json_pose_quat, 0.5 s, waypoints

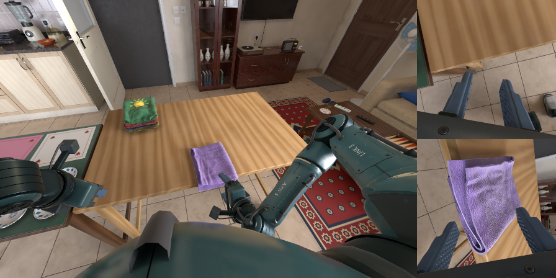R 363 -146 873, 86 9 -50, 50 0 87, 75. L 377 227 1004, 43 1 -90, -44 -87 -22, 36. Base. Head -15 45. Camera 108 -21 1395, 68 -18 -71, -26 -97 0
{"right": {"position": [0.363, -0.146, 0.873], "rotation": [0.325, 0.594, 0.628, 0.383], "gripper": 0.075}, "left": {"position": [0.377, 0.227, 1.004], "rotation": [0.058, -0.944, 0.245, -0.215], "gripper": 0.036}, "base": [0.000, 0.000, 0.000], "head": [-0.261, 0.784]}

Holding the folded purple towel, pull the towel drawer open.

{"right": {"position": [0.369, -0.141, 0.816], "rotation": [0.357, 0.584, 0.610, 0.400]}}
